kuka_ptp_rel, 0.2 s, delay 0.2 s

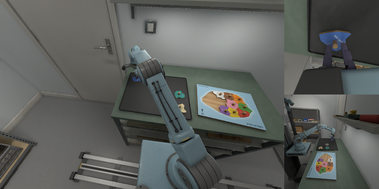R joints -35 61 -16 54 -6 79 58, 659 324 43, -1 0 -100, -87 -49 1, 22. Torso joints 537. Base. Camera 14 194 637, 61 8 -79, 13 -99 0

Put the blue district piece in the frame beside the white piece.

PTP_REL {A1 -0.08, A2 0.04, A3 0.05, A4 0.44, A5 0.22, A6 -0.58, A7 0.19}
GRIP(21.8)
